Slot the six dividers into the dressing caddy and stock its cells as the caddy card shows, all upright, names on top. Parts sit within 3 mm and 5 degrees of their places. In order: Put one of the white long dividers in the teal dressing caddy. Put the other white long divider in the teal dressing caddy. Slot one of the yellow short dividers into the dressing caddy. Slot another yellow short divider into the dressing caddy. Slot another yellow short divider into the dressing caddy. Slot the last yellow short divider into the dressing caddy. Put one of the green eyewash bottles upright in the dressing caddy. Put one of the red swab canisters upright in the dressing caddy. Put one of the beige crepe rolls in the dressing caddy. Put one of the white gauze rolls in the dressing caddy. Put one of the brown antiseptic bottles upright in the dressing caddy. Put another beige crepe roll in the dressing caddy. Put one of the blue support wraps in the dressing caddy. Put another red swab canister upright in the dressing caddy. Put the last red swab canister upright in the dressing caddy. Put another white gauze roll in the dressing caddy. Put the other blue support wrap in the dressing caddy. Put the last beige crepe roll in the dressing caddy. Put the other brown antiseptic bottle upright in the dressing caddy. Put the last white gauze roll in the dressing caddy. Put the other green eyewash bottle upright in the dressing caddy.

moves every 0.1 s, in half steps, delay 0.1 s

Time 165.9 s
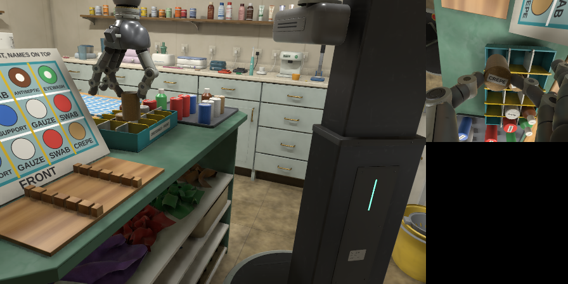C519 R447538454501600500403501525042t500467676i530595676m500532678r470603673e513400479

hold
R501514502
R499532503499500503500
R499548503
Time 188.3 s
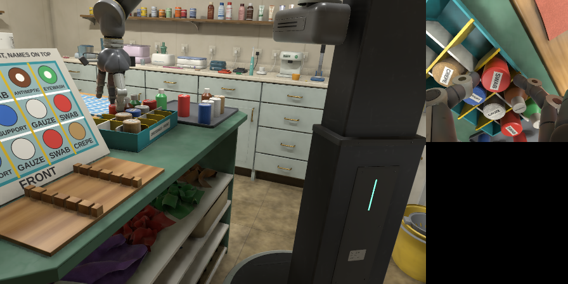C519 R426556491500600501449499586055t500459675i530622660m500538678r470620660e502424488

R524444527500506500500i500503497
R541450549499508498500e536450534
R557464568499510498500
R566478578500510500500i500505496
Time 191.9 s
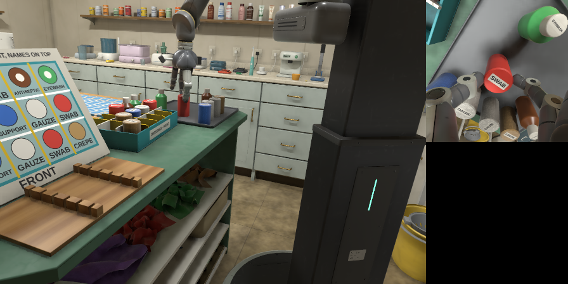C519 R476557550500600500473500596045t500467675i530624658m500535678r470624657e530410522

Rt500524491i500494505m500461484r500493506
Rt500528489i500490508m500459482r500491508
Rt500528490i500491507m500460483r500492507
Rt500527491i500492506m500460484r500492506
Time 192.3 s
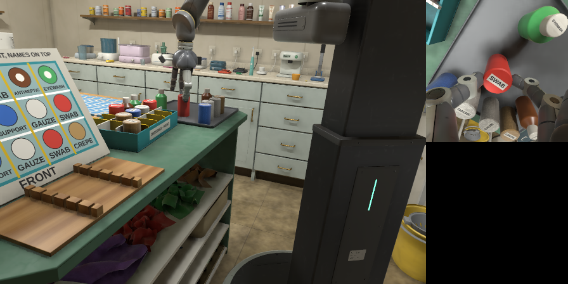C519 R476557550500600500473500596041t500468675i530617664m500532677r470618663e530410522

R502488499500502500500t500526491i500492505r500492505
R501468497500504500500i500492505r500494504
R496454483500508500500i500492505m500461484r500494504
R486450459500514500500i500492505m500461485r500492505
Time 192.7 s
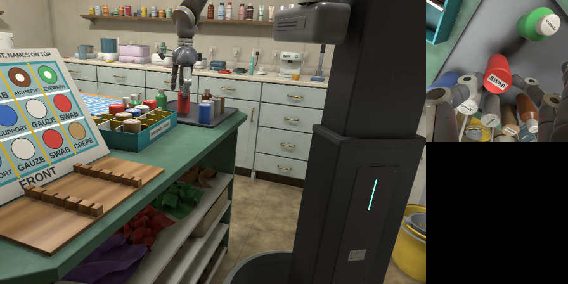C519 R476553549500600500476500597041t500468675i530607670m500532677r470609669e531408521

R477452435502520499500t500525492i500493504r500494503
R473458414501524497500r500497502
R470464404499526498500r500498501
R469470402500526500500i500498501m500462485r500497502
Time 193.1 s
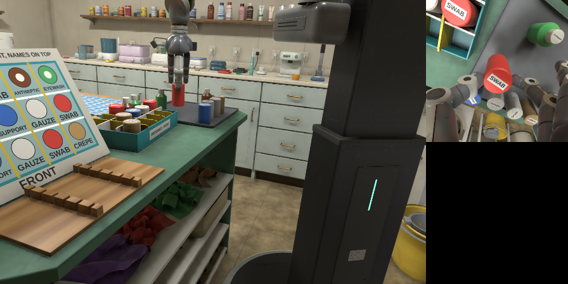C519 R471543533500600500492500600041t500468675i530600674m500532677r470603673e529399510

R468476401500526500500r500498501e483478441
R468478401499526498500
R471480408499524498500t500524492i500498500m500463486
R473486419500520500500
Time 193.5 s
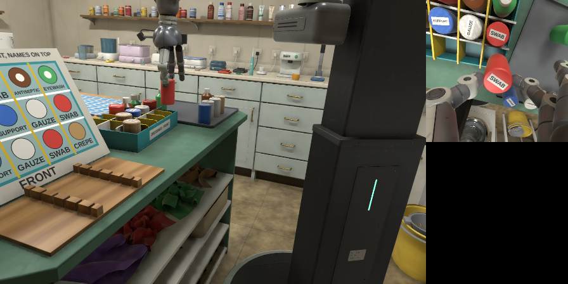C519 R463537512500600500513500599041t500468675i530599675m500532677r470601674e525393497

R479494434500516500500
R483502451498514501500i500498501r500499500
R490504471498508501500
R498502489
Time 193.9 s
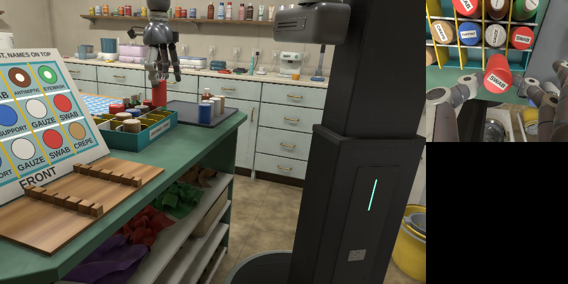C519 R459537498500600500525500597041t500468675i530596675m500532677r470600674e522392487

Rr500497501
hold
R500500500r500496501
R499508498
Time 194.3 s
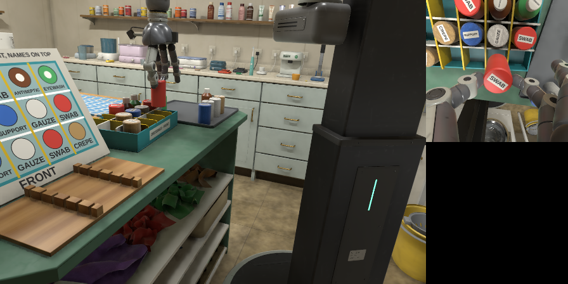C519 R459537498500600500525500597041t500468675i530595676m500532677r470597675e521392486

R501522497500502500500
R502540499
R502554499
R499560498
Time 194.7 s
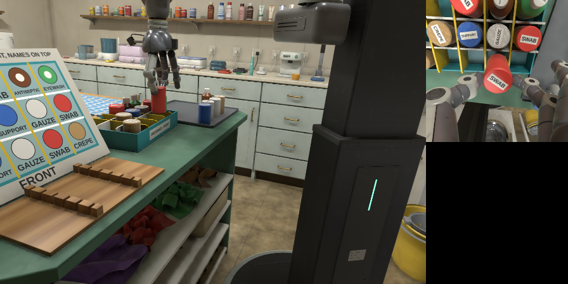C519 R459544497500600500526500597041t500468675i530595676m500532677r470595676e519395487

R499558498
R500550500
R503536501
R503522501
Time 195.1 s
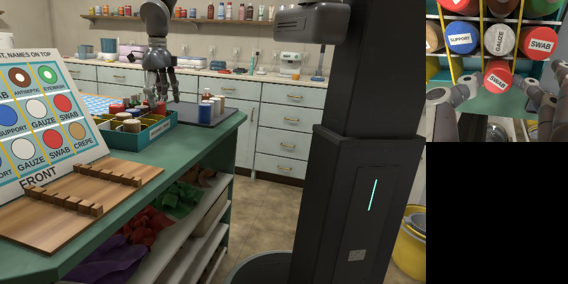C519 R459556497501600500526500597041t500468675i530595676m500532677r470595676e513404488

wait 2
Rt500518495m500472491r500500501
Rt500506499m500490498r500500501
Rt500499500m500501500r500499500
Rt500498500m500502500r500499500
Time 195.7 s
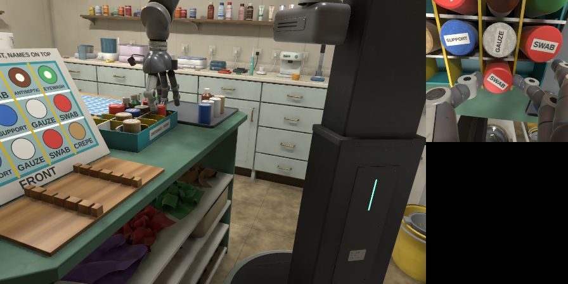C519 R459558497500600500526500597043t500467675i530595676m500533678r470596676e512405488

Rt500497500m500503500
Rt500496500m500503500
Rt500495500i500502499m500503500r500503499
Rt500496500i500505497m500501500r500506497
Rt500497500i500516491m500501500r500516491
Ri500517490r500520489
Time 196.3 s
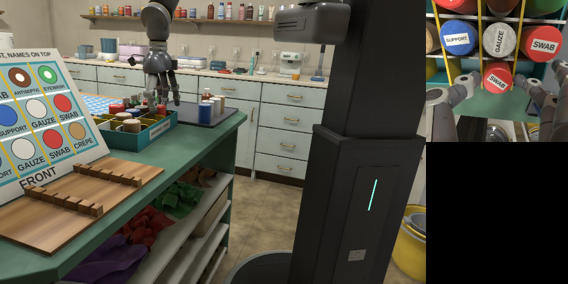C519 R459558497500600500526500597052t500462675i530596675m500537678r470597675e512405488

R500496500i500516490r500520488
R500478500t500499500i500513491r500514490
R502460503500504500500i500511492r500508493
R516448520500516500500i500509493
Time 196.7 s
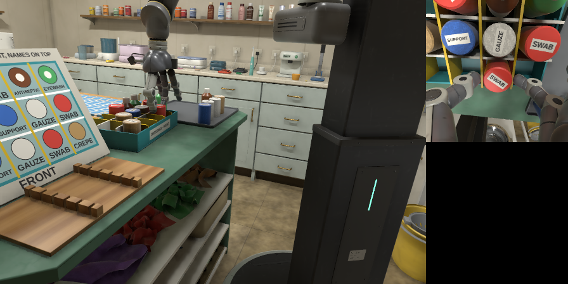C519 R459556497500600500526500597054t500460675i530615664m500538678r470619662e512404488

R533446538500526500500r500503497
R550458558500534500500i500503497r500502498
R561474570500536500500
R565488577499538498500r500501499
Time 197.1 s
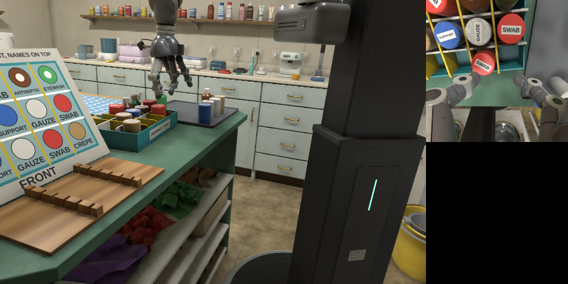C519 R465545505500600500543500590054t500460675i530623658m500538678r470624658e520395489

R565494579499538498500
R565498579500538500500e531490542
R566498578500536500500
R568500577500536500500
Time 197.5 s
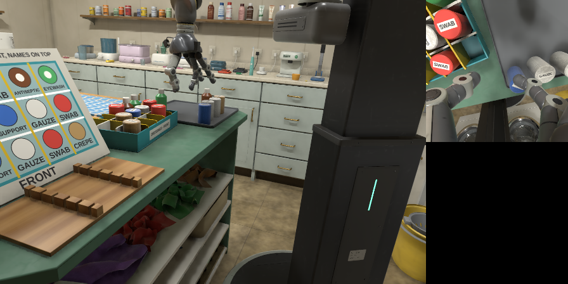C519 R480543523500600500568500573054t500460675i530624657m500538678r470624657e527391497

R563500578500538500500
R563500578499538498500
R565502577501536497500
R561504570502532499500
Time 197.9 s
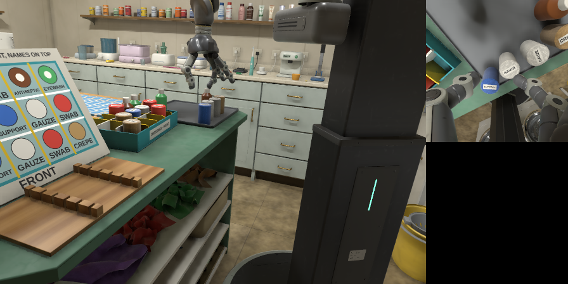C519 R495543540500600499586500551054t500460675i530624657m500538678r470624657e534390506

R551506560500530500500
R539510546500524500500
R527514532502516499500
R511510516502508499500
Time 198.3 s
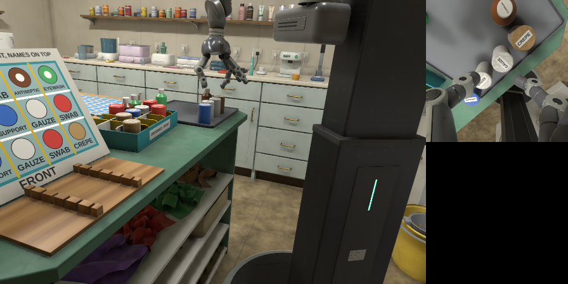C519 R506545553500600499596500530054t500460675i530624657m500538678r470624657e538392512

R503502505
hold
hold
R499514498
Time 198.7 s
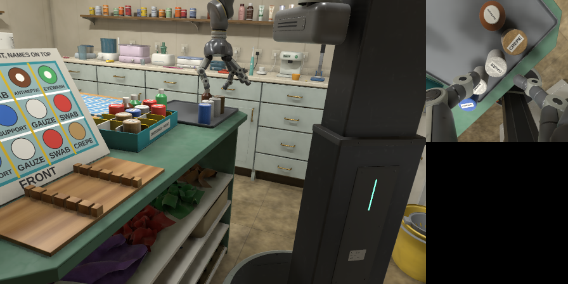C519 R508546556500600500597500526054t500460675i530624657m500538678r470624657e538393513

R499530498
R500544500
R500546500
R502540499
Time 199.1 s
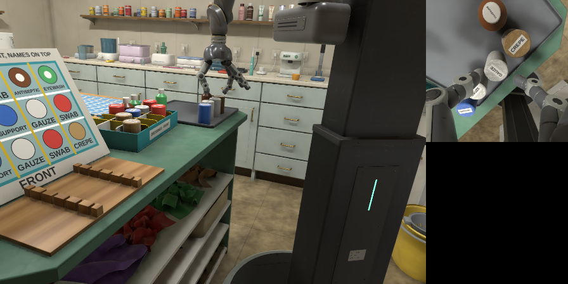C519 R508552556501600500596499526054t500460675i530624657m500538678r470624657e536397516

R500528500501500502500
R500514500
hold
hold
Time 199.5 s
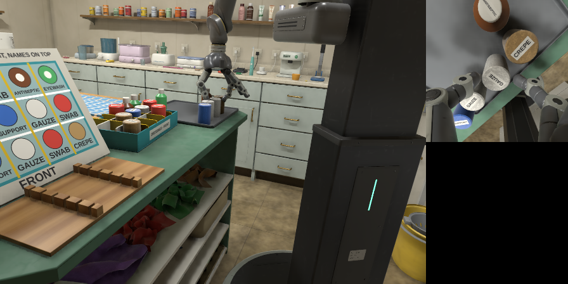C519 R508559556500600500596500526054t500460675i530624657m500538678r470624657e534401519

hold
R500500500
Rt500508500m500496500
Rt500509500
Rt500504500
Rt500504500m500496500
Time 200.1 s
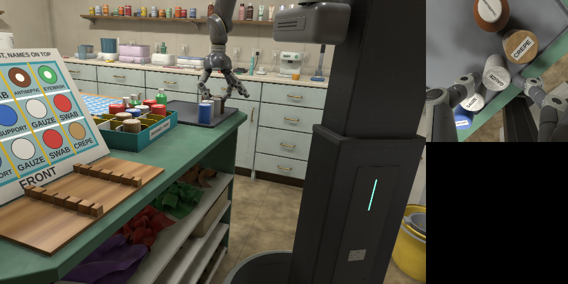C519 R508558556500600500596500526048t500464675i530624657m500535678r470624657e534401519

Rt500504499i500499501m500491498r500499501
Rt500516496i500496503m500475493r500495505
Rt500526491i500494505m500460484r500493506
Rt500529489i500492506m500458482r500493506
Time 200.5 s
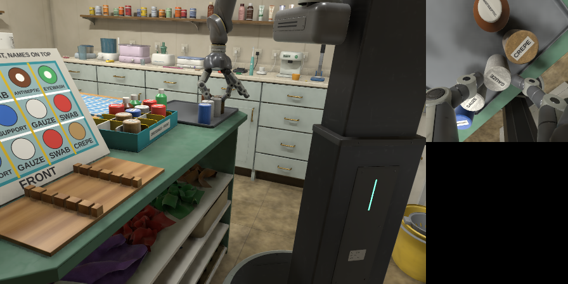C519 R508558556500600500596500526042t500467675i530622658m500532677r470623659e534401519

Rt500529489i500492506r500492506
Rt500528490i500492506m500460484r500492506
R500490500t500526491i500492505m500461485r500492506
R500470500i500492505m500462485r500492505
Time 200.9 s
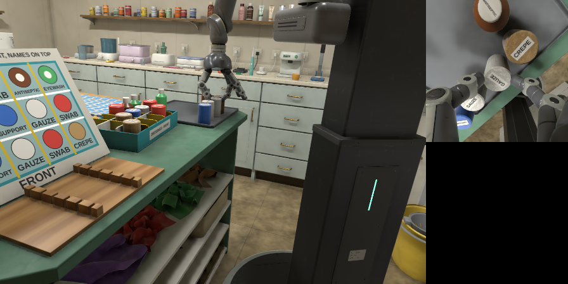C519 R508558556500600500596500526041t500468675i530613665m500532677r470613666e534401519

R500450500500498500500t500525492i500492505r500492505
R500434500500496500500i500494504m500463486r500493504e528456478
R496424491500494500500i500494504r500492504
R487416477499494498500t500524492i500493504m500464486
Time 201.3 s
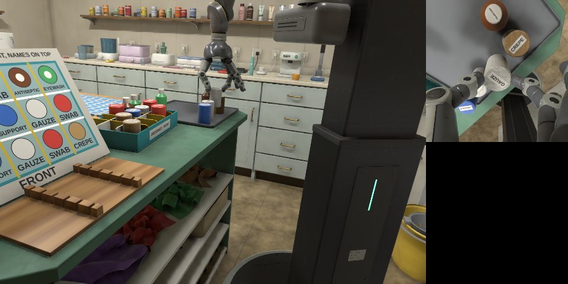C519 R508546555500600501596500528041t500468675i530605671m500532677r470604672e538394515

R470422460499494498500i500493504r500494503
R455442439499494498500i500493504r500494503
R447464427499492498500
R443482421500492500500
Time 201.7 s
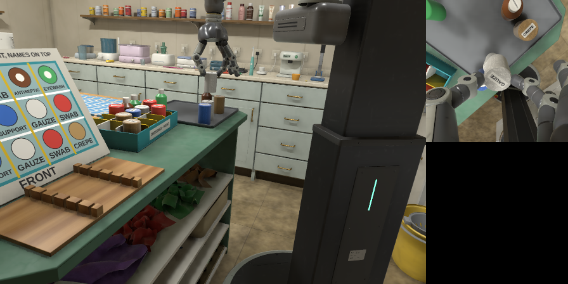C519 R500531545500600501594500533041t500468675i530597675m500532677r470597676e541383503

R440494417498494501500i500498501m500465487
R440498417497494499500
R439498418500492500500
R439498418500492500500
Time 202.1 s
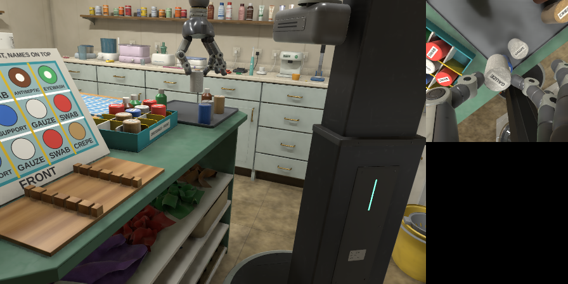C519 R489529529500600500593500537041t500468675i530595676m500532677r470595676e536382492

R440498417498494501500
R443500418498494501500
R443500418500492500500
R440498417500492500500
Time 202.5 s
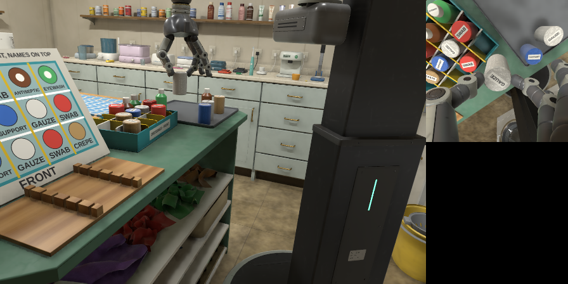C519 R473529508500600500590500543041t500468675i530595676m500532677r470595676e530383483

R440500417500492500500
R443506421498494501500
R448514429498494501500e472522473
R457524442501494502500e471524479
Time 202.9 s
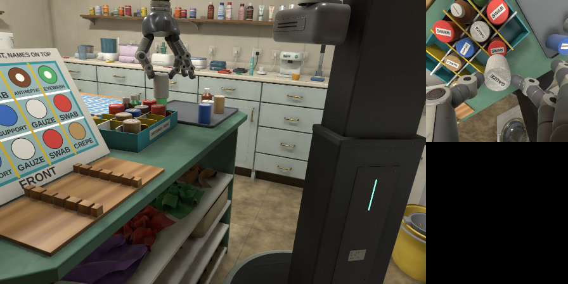C519 R460530490500600500588500547041t500468675i530595676m500532677r470595676e524386473

R473532461501496502500
R487536482498496501500
R498528497
R501512502
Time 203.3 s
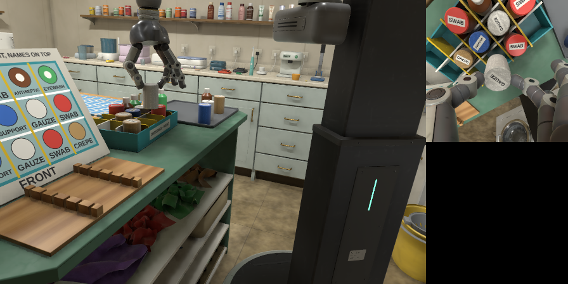C519 R455537483501600500586500551041t500468675i530595676m500532677r470595676e517392470

hold
hold
R500500500
R500502500
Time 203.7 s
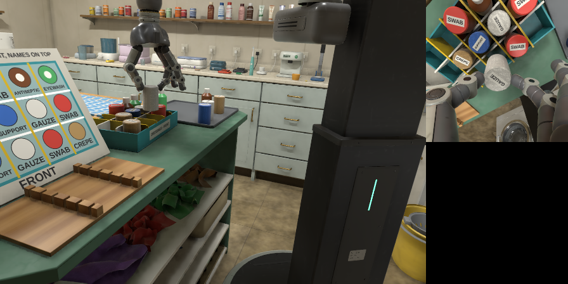C519 R455538483500600500586500551041t500468675i530595676m500532677r470595676e517393471

R500514500
R500530500
R500548500
R500558500501500502500
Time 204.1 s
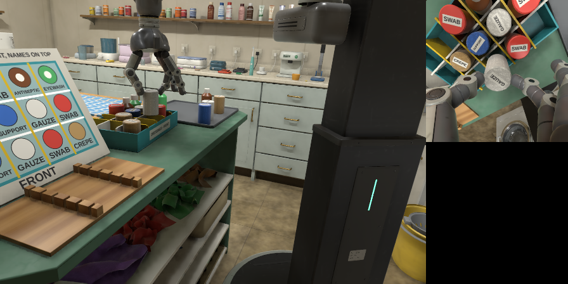C519 R455543483500600499586500551041t500468675i530595676m500532677r470595676e515395471

R500558500
R500554500
R502542499
R500528500
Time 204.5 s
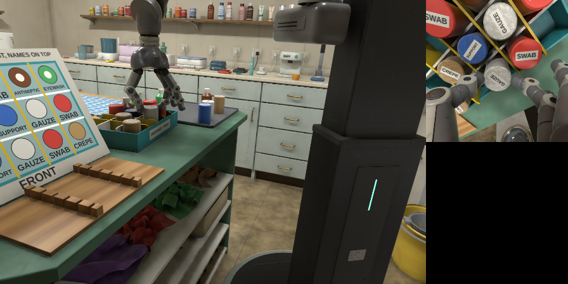C519 R455556483500600500586500551041t500468675i530595676m500532677r470595676e509403472

R500514500
hold
hold
hold
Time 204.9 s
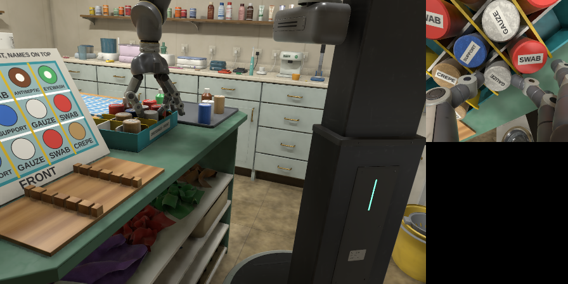C519 R455558483500600500586500551041t500468675i530595676m500532677r470595676e507406472

Rt500518495m500473492
Rt500506499m500490498
Rt500499500m500501500
Rt500498500m500502500
Rt500497500m500503500
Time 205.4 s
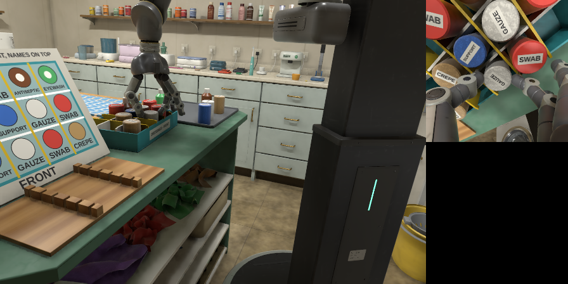C519 R455558483499600500586500551045t500466675i530595676m500534678r470595676e507406472

Rt500496500m500503500
Rt500494500i500515492m500504500r500514492
Ri500517491m500504500r500520488
Ri500517490m500504500r500521487
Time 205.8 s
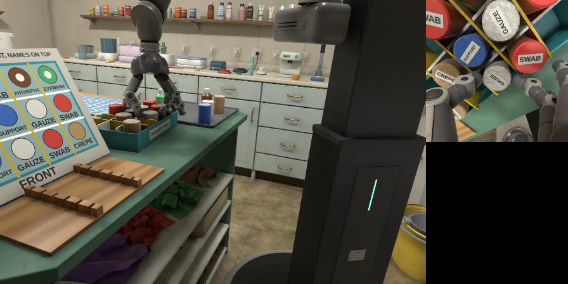C519 R455558483500600500586500551052t500462675i530601674m500537678r470600674e507406472

Ri500515489r500515489
R500496500i500513490m500503500r500511492
R501480502i500511491r500508494
R504464502m500500501r500506496
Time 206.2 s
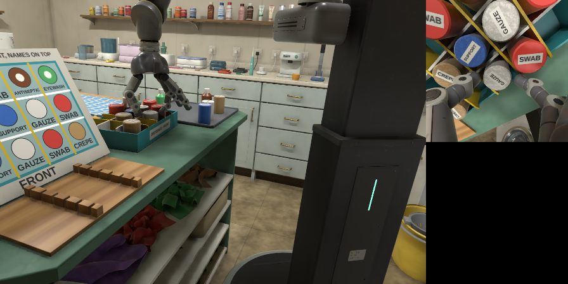C519 R455558483500600500586500551057t500460675i530620661m500540678r470621660e507406472

R512450511i500503497m500498500
R527446525m500498500
R545456544i500501499r500501499
R561470557
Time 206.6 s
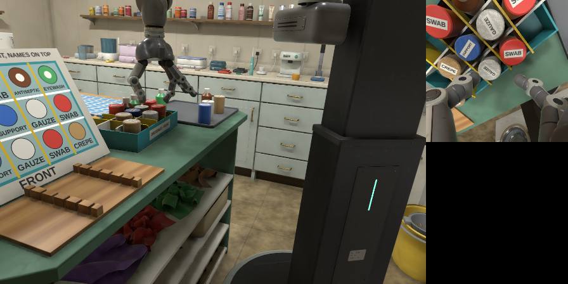C519 R459547487499600500586501551056t500460675i530624657m500539678r470623659e513398473

R570482566e539468546
R571490568e536476548
R572494569e533480548
R572498569e532484546
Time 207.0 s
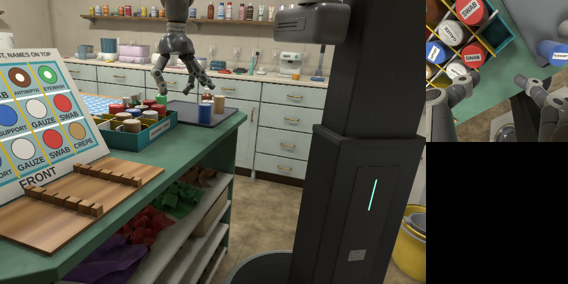C519 R475543501499600500586501551056t500460675i530624657m500539678r470623658e522390482

R571500568e532488546
R569502564e531492544
R561504557e527494539
R550506548e521500534
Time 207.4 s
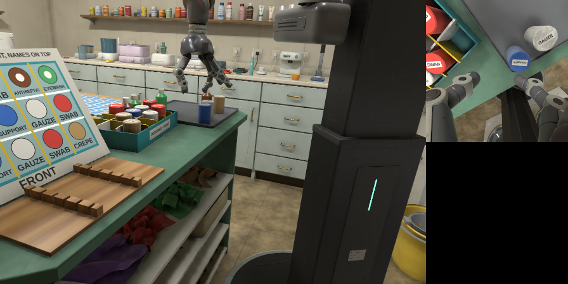C519 R490543516499600500586501551056t500460675i530624657m500539678r470623658e529387492

R538510537e512504528
R527514525e505508521
R515510511e500506510
Re498502501
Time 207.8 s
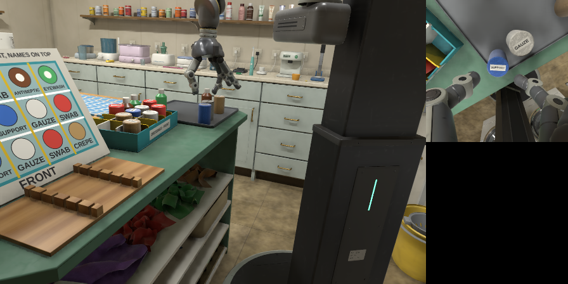C519 R498546523499600500586501551056t500460675i530624657m500539678r470623658e533387499

hold
hold
R500514500
R500530500
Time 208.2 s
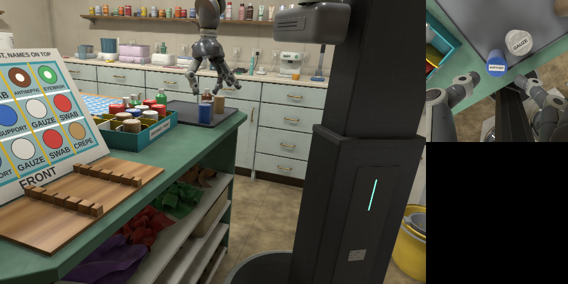C519 R498546523499600500586500551056t500460675i530624657m500539678r470623658e533387500

R500542500501500497500
R500546500
R500540500
R502528499
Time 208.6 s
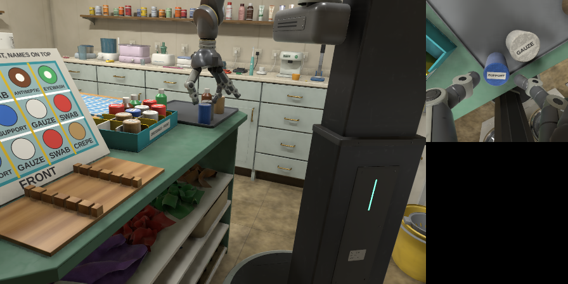C519 R498556523501600500586499551056t500460675i530624657m500539678r470623658e528394502

R500514500
hold
hold
hold
Rt500504500m500496500
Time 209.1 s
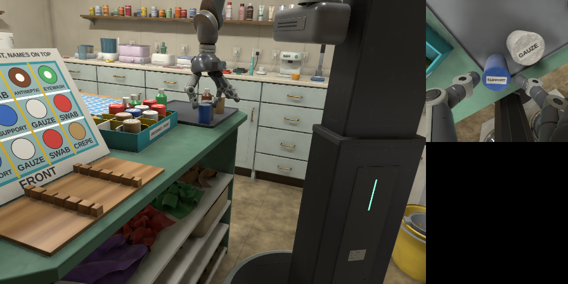C519 R498558523501600500586499551056t500460675i530624657m500539678r470623658e526397503

Rt500506500m500494500
Rt500507499i500498502m500489498r500500499
Rt500502500i500501500m500498500r500502498
Rm500499500r500502498
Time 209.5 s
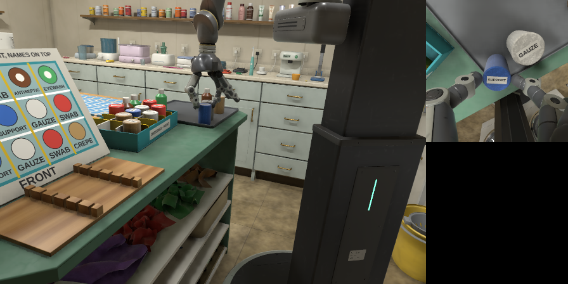C519 R498558523501600500586499551046t500464675i530624657m500533677r470622660e526397503

Rt500512498i500497503m500483496r500501499
Rt500523494i500493506m500466488r500498502
Rt500529490i500493506m500457481r500494505
Ri500492506m500459482r500492506
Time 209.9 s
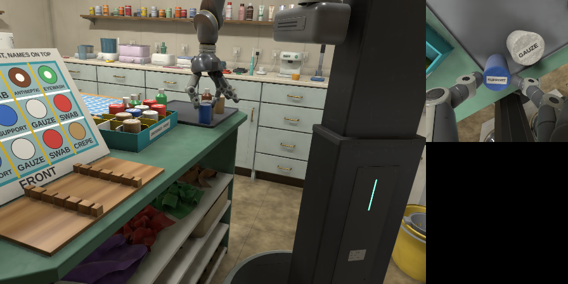C519 R498558523501600500586499551043t500466675i530621661m500532677r470619662e526397503

Rt500528490i500492506m500459482r500492506
R500498500t500527491i500492506m500460484r500493505
R499480498t500526491i500492505m500461484r500493505
R498458497i500492505
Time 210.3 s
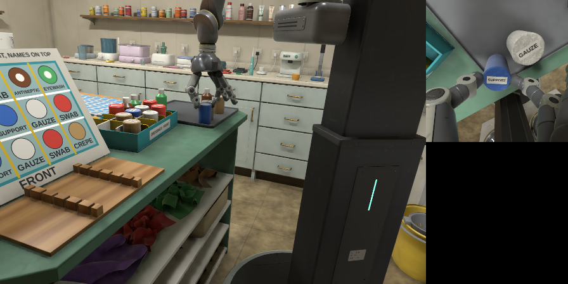C519 R498558523501600500586499551042t500466675i530612667m500532677r470611668e526397503

R490444485t500525492i500492505m500462485
R477438470i500492505r500499500
R459442451i500493504r500501499e513464452
R445450434500500500500
